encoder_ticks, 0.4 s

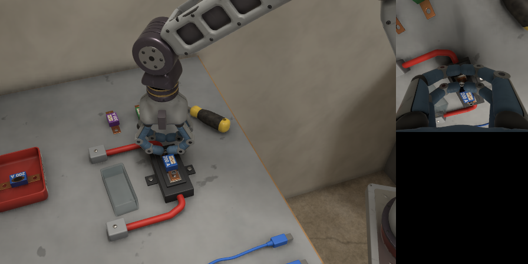R joints 4 26 103 0 50 163, 851 -37 39, 1 0 -100, -98 -22 -1, 0, tips 18 -8 130, 18 5 130, -18 10 130, -18 -11 130. Torso joints 307. Base. Camera 643 572 715, 16 -69 -70, -97 -23 0
2093,2348,3224,2048,2617,3907,0,18,-8,130,18,5,130,-18,10,130,-18,-11,130,307,0,0,2048

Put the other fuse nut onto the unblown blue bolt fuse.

2094,2348,3225,2047,2617,3906,17,18,-17,131,18,17,131,-18,17,131,-18,-17,131,307,0,0,2048
